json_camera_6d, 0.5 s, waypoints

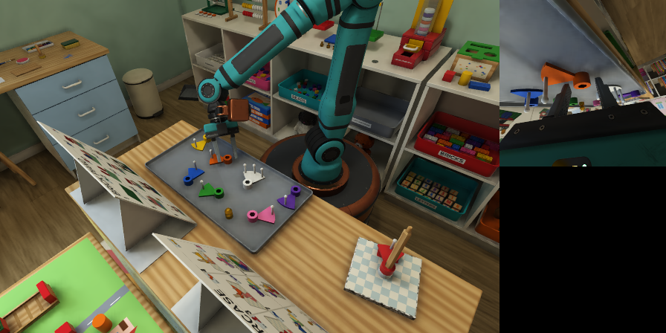R -76 -32 991, 21 97 10, 97 -22 14, 46. Camera 688, -6 -72 -69
{"arm": {"position": [-0.076, -0.032, 0.991], "rotation": [-0.161, -0.063, 0.985, 0.965, -0.218, 0.144], "gripper": 0.046}}

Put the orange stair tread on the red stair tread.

{"arm": {"position": [-0.076, -0.032, 0.991], "rotation": [-0.160, -0.064, 0.985, 0.965, -0.219, 0.143], "gripper": 0.000}}
